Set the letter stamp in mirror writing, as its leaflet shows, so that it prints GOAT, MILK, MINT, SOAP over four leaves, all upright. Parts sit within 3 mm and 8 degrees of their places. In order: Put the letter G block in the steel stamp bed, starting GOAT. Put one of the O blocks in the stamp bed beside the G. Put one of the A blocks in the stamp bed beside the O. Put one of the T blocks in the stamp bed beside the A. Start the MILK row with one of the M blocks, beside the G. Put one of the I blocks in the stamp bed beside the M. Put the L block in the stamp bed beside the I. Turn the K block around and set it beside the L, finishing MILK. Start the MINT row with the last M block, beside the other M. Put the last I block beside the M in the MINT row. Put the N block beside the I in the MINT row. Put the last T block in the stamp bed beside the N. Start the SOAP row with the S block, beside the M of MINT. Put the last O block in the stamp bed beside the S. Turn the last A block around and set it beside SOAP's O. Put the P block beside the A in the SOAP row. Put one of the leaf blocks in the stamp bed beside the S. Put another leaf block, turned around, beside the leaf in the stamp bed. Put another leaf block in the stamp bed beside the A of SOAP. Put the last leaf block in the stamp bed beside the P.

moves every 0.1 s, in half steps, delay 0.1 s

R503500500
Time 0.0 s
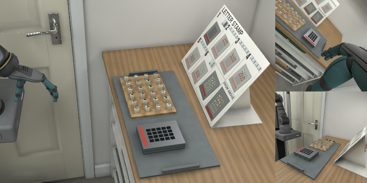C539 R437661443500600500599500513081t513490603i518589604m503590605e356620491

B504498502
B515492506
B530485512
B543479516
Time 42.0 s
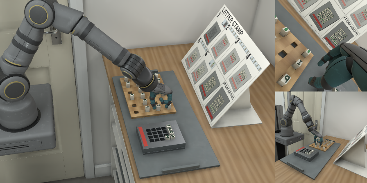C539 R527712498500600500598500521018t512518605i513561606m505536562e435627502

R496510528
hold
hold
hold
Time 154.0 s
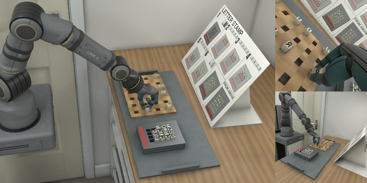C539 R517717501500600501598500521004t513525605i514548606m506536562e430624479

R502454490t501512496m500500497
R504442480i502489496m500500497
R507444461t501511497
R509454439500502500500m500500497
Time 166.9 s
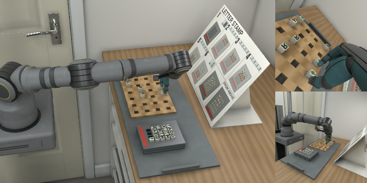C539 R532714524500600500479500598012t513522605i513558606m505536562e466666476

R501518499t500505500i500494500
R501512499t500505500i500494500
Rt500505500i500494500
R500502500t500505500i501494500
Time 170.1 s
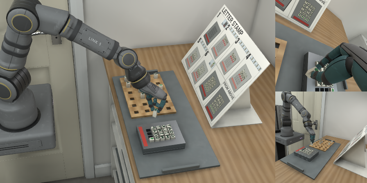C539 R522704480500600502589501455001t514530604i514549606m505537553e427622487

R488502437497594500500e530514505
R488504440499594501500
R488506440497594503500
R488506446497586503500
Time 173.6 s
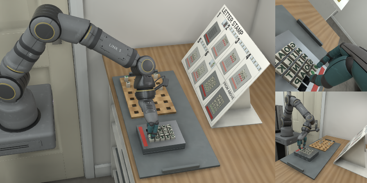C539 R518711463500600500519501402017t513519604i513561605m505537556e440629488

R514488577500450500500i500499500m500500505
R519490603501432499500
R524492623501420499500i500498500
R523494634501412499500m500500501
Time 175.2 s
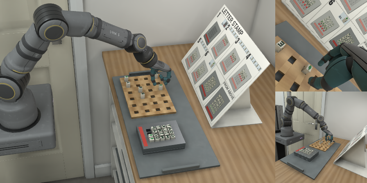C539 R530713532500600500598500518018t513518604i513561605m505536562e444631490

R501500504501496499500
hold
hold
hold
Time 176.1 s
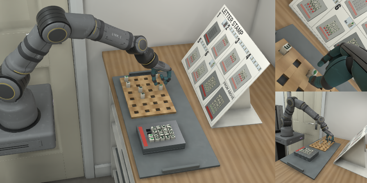C539 R530716533500600501598500521013t513521604i513558605m505536562e445632491

hold
Rt499503500i499497500
Rt500503500i500496500
Rt500503500i500496500
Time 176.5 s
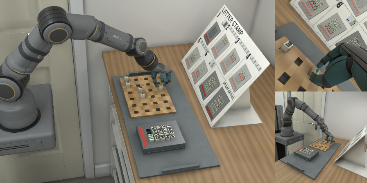C539 R530717533500600501598500521008t513525604i513555605m505536562e445632491

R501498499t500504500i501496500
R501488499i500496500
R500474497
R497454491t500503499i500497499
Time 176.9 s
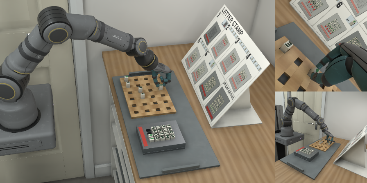C539 R530716533500600501598500521004t513527605i513551606m505536562e445632490

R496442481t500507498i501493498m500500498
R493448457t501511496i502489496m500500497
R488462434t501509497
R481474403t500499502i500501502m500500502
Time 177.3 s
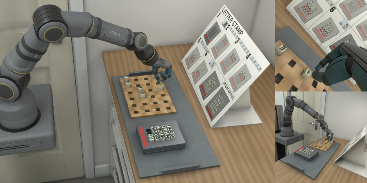C539 R530708530500600501598499521000t513534602i514544603m505536560e441629487

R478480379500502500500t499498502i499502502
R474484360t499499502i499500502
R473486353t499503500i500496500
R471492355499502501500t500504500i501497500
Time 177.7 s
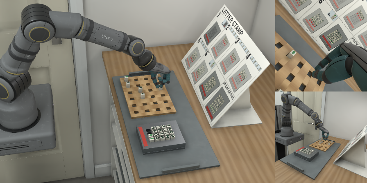C539 R526705512501600501598499521000t513533605i514546606m505536562e433625479

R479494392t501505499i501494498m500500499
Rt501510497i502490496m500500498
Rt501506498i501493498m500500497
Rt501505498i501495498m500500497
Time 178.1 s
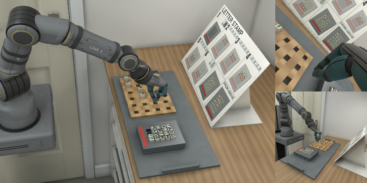C539 R523704495500600500598500520000t512535605i514543605m505536561e428624474

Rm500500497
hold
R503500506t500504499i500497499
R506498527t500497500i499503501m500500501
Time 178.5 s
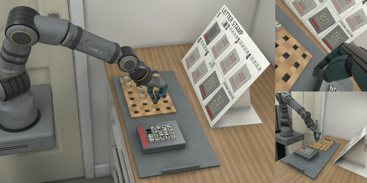C539 R523704495500600500598500520000t513535604i514543605m505536558e428624474

R511500553t500488500i499513501m500500503
R517504586t500483500i498519501m500500504
R523510610500498500500i499516500
R526522628i499509499
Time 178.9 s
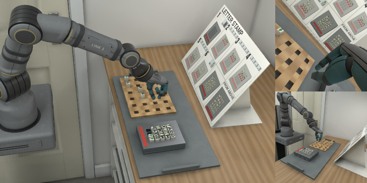C539 R525705503500600500598500520010t512523605i513556607m505536561e432625478

R527530635m500500501
R523538628
R521540611
R515536584i500499500
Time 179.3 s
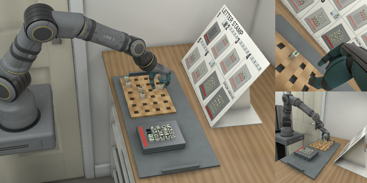C539 R528709524499600500598500521019t512518604i512561606m505536562e440629487

R512526557
Rt500501500
R504506513
hold
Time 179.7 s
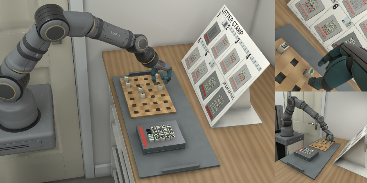C539 R530713533500600500598500521018t512518604i513561606m505536562e444631492

hold
hold
R499508499t500501500i500498500
R499518499t500505500i500494500
R499522499i500494500
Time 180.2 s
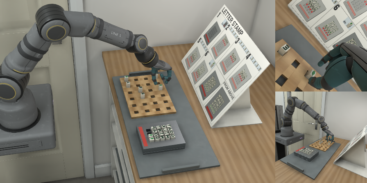C539 R530714533500600500598500521017t512518604i513560606m505536562e444631492

R500518497i500493500
Rt500504500i500493500
R501506499t500504500i501493500
Rt500504500i501493500
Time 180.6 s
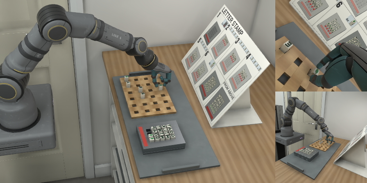C539 R530717533500600500598500521008t513524604i513552606m505536562e445632492

Rt500504500i501493500
Rt500501500i500496499
R499498499t500505498i501493497m500500499
R499488499t501510497i502489495m500500497
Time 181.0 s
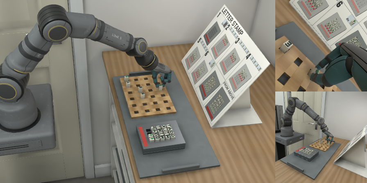C539 R530717533500600500598500521005t513525605i513548606m505536562e445632493

R499474499t501512496i502489495
R497454491i502489496m500500497
R498442480m500500497
R493446457
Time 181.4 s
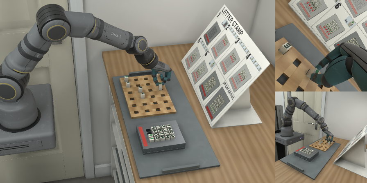C539 R530713533500600500598500521003t513526604i514547605m506536559e443630491

R488460434m500500497
R481474403e461478449
R476480377
R474484360500502500500i502488496m500500498
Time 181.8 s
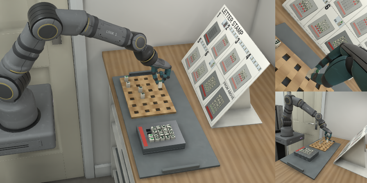C539 R528707522500600500598500521003t512527604i514548606m506537556e437627484

R471486355
R470490353
R470494353499502501500t502511497m500501498
R472498352
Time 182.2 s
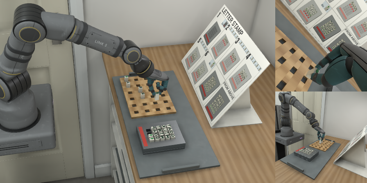C539 R524705500501600500598499520003t512527604i514548606m506537555e429624475

R473502353
R474506363501502501500
R476508380
R482506407500502500500e476514451
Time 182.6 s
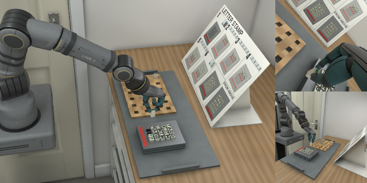C539 R520705478500600500598500519004t513527604i514548606m506538553e423625466

R487506436
R493514463
R498522483
R500520494
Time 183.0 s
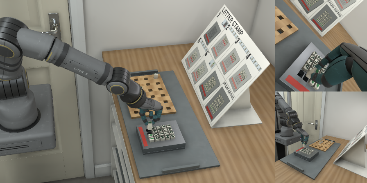C539 R518707468500600500598500518004t513527604i514548606m506538553e422627461

hold
hold
hold
hold
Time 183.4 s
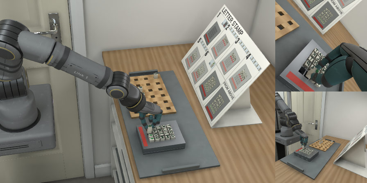C539 R518709467500600500598500518004t513527604i514548606m506538553e422627461

R503504500500504500500
R503508500500506500500
R503512500500506500500
R503514500
R500514500
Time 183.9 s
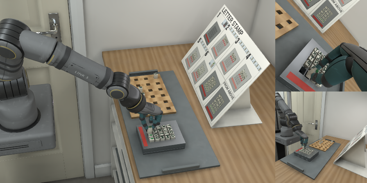C539 R518710467500600500599500516004t513527604i514548606m506538553e423627462

R501514501
R500510500
hold
Rt503511497
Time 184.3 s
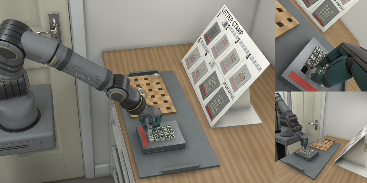C539 R518712467500600500599500515004t513527604i514548606m506538553e424628461

hold
hold
R501502499t501506499i501494498
R501504499t499500500i500499500
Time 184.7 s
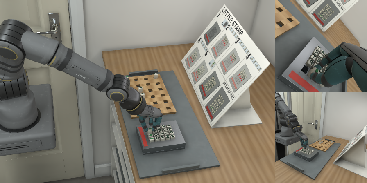C539 R518712467500600500599500516004t514526604i514548606m506538553e424628461

Rt499499500i500501500
Rt499499500i499502500
Rt500498500i500503500
R501500501t500498500i500504500
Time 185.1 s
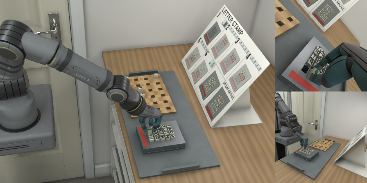C539 R518712467500600500599500516007t513524605i514549606m506538553e424628461

R500492500t500491499i500513499m500500502
R498484504t500492500i499516499m500499506
R495482521t500495500i499512499m500500506
R488484543t499500500i499503500m500500505
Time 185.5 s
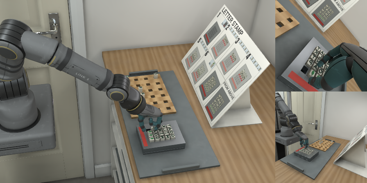C539 R518711468500600500599500516021t513517604i513563605m506537558e423627462

R482488574t500502500m500500504
R477490598500498500500
R470492618i500498500m500499502
R467494629500496500500
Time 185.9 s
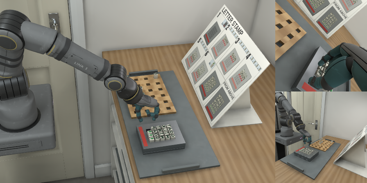C539 R515709479500600500599500516018t513518604i513562605m506537561e422624468

R465496636
R465500636501496501500
R465502636m500500501
R465506636
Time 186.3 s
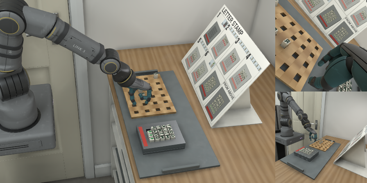C539 R509709502500600500598500518017t513518604i513561605m506536562e418620483

R465508636500496500500
R465510636
R465514636
R465516636
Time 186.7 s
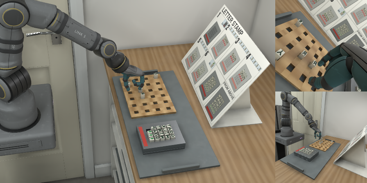C539 R503710523500600499598500519018t513518604i513561605m506536563e418619490

R470516626503498500500
R472516611
R480512584
R485510557500498500500
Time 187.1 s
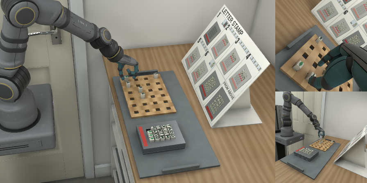C539 R498713541500600500598500520018t513518604i513561605m506536563e423621493

R493506534
hold
hold
hold
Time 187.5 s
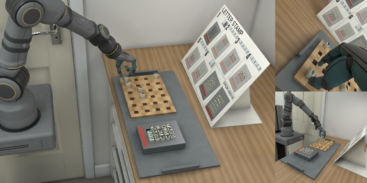C539 R497714546500600499598500521018t513518604i513561605m506536563e425621494

hold
R500508500t500505500i500496500
R499516499e514504498
R499522499i500496500
R501518499t500504500i500496500
R501512499t500504500i500496500
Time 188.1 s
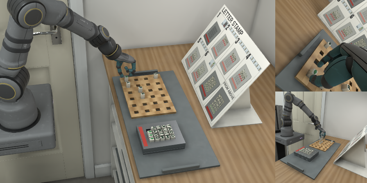C539 R497716546500600499598500521011t513523604i513557605m506536563e427622494

Ri500496500
Rt500504500i500496500
Rt500504500i500496500
Rt499504500i500495500
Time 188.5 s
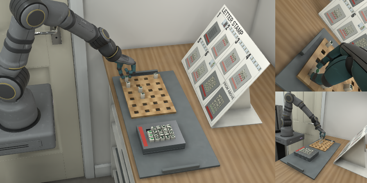C539 R497717546500600500598500521005t513527604i513552605m506536563e428622494

R500498500t499500500i500498500
R500486500t500504499i501496499m500500499
R501474499t501508497i501492497m500500498
R505454490t502512496i502490496m500500497
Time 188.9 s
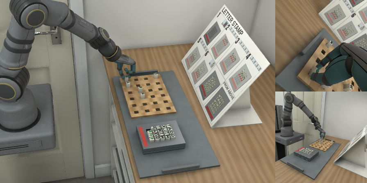C539 R497716546500600500598500521003t512528605i513551606m506536562e427622494

R506442480
R511448459i502490497m500500497
R517462436t501511497m500500497
R525476406
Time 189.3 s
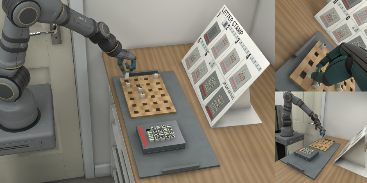C539 R498708542500600500598500521002t513529604i514550605m506536559e420620492

R530482382500502500500m500500497
R536484365
R538486358
R539490357500502500500i501489496m500500498
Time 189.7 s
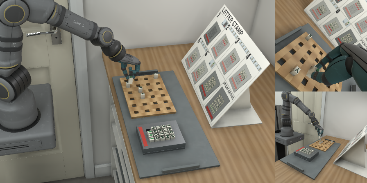C539 R502706525500600500598500520002t513529604i514550605m506536556e415619491

R538492356
R538494356
R538498356499502499500m500501498
R537500357
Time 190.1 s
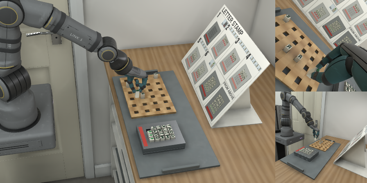C539 R508705506499600500598501519002t513529604i513550605m506536554e415619488

R536504360
R533506368e528516433
R530508385500502500500
R523506410
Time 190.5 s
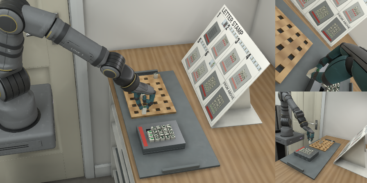C539 R513705484500600500598500519002t513529604i513550605m506537553e420620480

R516506438
R508514465
R503522483
R502520493
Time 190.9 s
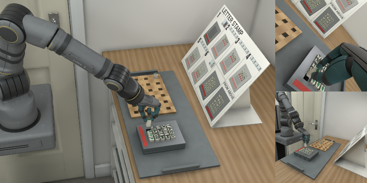C539 R517707472500600500598500518002t513529604i513550605m506537553e423623472

hold
hold
hold
hold
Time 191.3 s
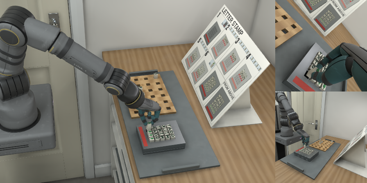C539 R517709471500600500598500518002t513529604i513550605m506537553e424623472

R501502501
R501506501
R501510501
R501514501
R501514501
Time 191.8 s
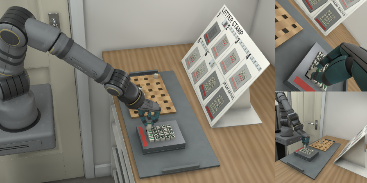C539 R517710471500600500598500518002t513529604i513550605m506537553e424624471

R500514500
R500510500
hold
hold
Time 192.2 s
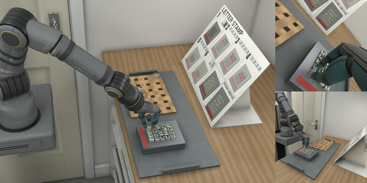C539 R517712472500600500598500518002t513529604i513550605m506537553e425624471

hold
Rt502511496
hold
Rt502508498i501492498
R501502499t500503499i500497499
